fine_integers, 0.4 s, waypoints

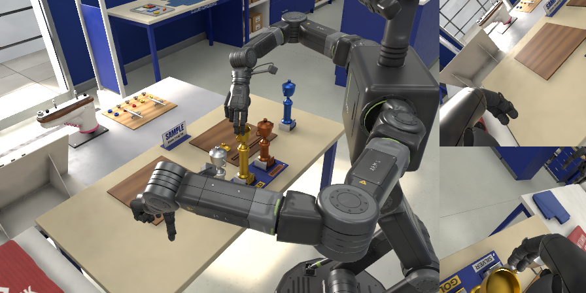R 390 -105 257, 0 0 -100, 10 100 0, 64, tips 15 7 124, 24 86 125, 6 86 125, -10 40 65, -22 39 59. L 518 397 297, 0 1 -100, -70 71 0, 65, tips 15 -7 124, 24 -87 126, 6 -87 125, -10 -40 66, -21 -39 60. Base. Camera 259 957 926, 16 -80 -58, -99 -16 -6
38959,-10478,25655,-1542,-31371,47,6426,1494,700,12429,2370,8609,12515,626,8645,12490,-971,3991,6528,-2174,3949,5851,51838,39683,29664,-11847,29049,106,6487,1523,-689,12419,2395,-8681,12555,640,-8672,12526,-987,-4043,6610,-2141,-3888,5950,0,0,0

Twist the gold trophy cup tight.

38908,-10385,25445,11498,-29220,44,6447,1521,736,12431,2373,8621,12514,541,8583,12492,-954,4018,6532,-2178,3959,5878,51842,39707,29615,-11849,29053,113,6501,1527,-650,12423,2361,-8740,12513,643,-8653,12524,-992,-4039,6527,-2088,-3909,5885,1,-5,3
